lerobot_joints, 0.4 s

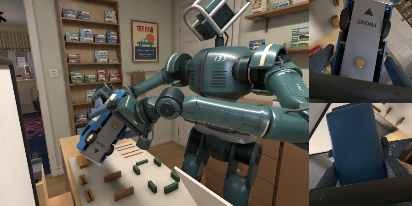R joints 52 42 -51 97 -72 40 86, 547 -51 233, 33 90 -27, -68 3 -73, 78. L joints 65 32 -67 93 -93 35 108, 565 -27 221, 38 -84 -39, 67 -5 74, 104. Torso joints 449. Base. Camera 773 432 390, -63 -75 -21, -76 64 -2
{"right_j1.pos": 52.3, "right_j2.pos": 42.0, "right_j3.pos": -51.1, "right_j4.pos": 97.2, "right_j5.pos": -72.4, "right_j6.pos": 39.5, "right_j7.pos": 86.1, "right_grip.pos": 71, "left_j1.pos": 65.4, "left_j2.pos": 32.4, "left_j3.pos": -66.9, "left_j4.pos": 93.4, "left_j5.pos": -93.0, "left_j6.pos": 34.7, "left_j7.pos": 107.5, "left_grip.pos": 94, "t1.pos": 449.5, "forward.pos": 0.0, "left.pos": 0.0, "turn_left.pos": 0.0}

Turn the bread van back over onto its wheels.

{"right_j1.pos": 52.0, "right_j2.pos": 42.0, "right_j3.pos": -50.6, "right_j4.pos": 97.6, "right_j5.pos": -72.0, "right_j6.pos": 39.1, "right_j7.pos": 85.7, "right_grip.pos": 62, "left_j1.pos": 64.8, "left_j2.pos": 37.4, "left_j3.pos": -65.1, "left_j4.pos": 97.7, "left_j5.pos": -90.1, "left_j6.pos": 36.0, "left_j7.pos": 105.8, "left_grip.pos": 99, "t1.pos": 449.8, "forward.pos": 0.0, "left.pos": 0.1, "turn_left.pos": 0.0}
